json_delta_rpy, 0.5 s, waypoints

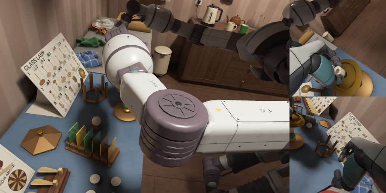R 774 -490 968, -4 3 -100, 71 70 0, 16, tips 24 33 134, 25 83 136, 9 54 93. L 659 -189 976, 5 -2 -100, 37 93 -1, 22, tips 23 -35 153, 34 -78 154, 9 -76 154. Base. Camera 618 588 1481, -4 -79 -61, -99 -6 14

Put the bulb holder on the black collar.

{"right": {"position": {"x": 0.6, "y": -1.0, "z": -0.9}, "rotation": {"roll": 0.1, "pitch": 0.0, "yaw": 0.0}, "thumb": {"thumb_x": 0.1, "thumb_y": 0.0, "thumb_z": 0.0}, "index": {"index_x": -0.2, "index_y": -0.1, "index_z": -0.1}, "middle": {"middle_x": 0.0, "middle_y": 0.1, "middle_z": -0.1}}, "left": {"position": {"x": -0.1, "y": -2.1, "z": -5.2}, "rotation": {"roll": 0.0, "pitch": 0.2, "yaw": -61.4}, "grip": 0.06, "thumb": {"thumb_x": 0.9, "thumb_y": -27.3, "thumb_z": -9.0}, "index": {"index_x": -1.9, "index_y": 11.3, "index_z": -3.3}, "middle": {"middle_x": -0.8, "middle_y": 13.8, "middle_z": -6.0}}, "base": {"forward": 0.0, "left": -0.1, "turn_left": 0.0}}
